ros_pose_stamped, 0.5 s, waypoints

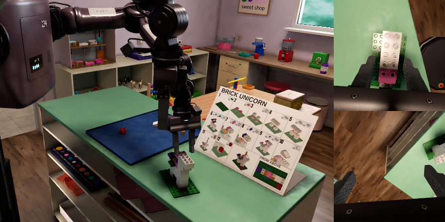R 489 -154 377, 0 0 -100, 0 100 0, 110. L 555 76 149, 10 -23 -97, -92 -40 0, 44. Base. Camera 509 -782 644, -2 92 -38, 100 4 5
right_pose: {position: {x: 0.4889, y: -0.1544, z: 0.3772}, orientation: {x: 0.000, y: -1.000, z: 0.000, w: 0.002}}
right_gripper: {position: 0.1100}
left_pose: {position: {x: 0.5554, y: 0.0755, z: 0.1489}, orientation: {x: 0.830, y: -0.544, z: 0.107, w: 0.069}}
left_gripper: {position: 0.0442}
base: {forward: 0.0000, left: 0.0000, turn_left: 0.000}

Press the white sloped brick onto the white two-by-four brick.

right_pose: {position: {x: 0.4883, y: -0.1531, z: 0.3775}, orientation: {x: 0.000, y: -1.000, z: 0.000, w: 0.002}}
left_pose: {position: {x: 0.5208, y: 0.2301, z: 0.1450}, orientation: {x: 0.914, y: -0.396, z: 0.086, w: 0.037}}
base: {forward: 0.0000, left: -0.0001, turn_left: 0.000}
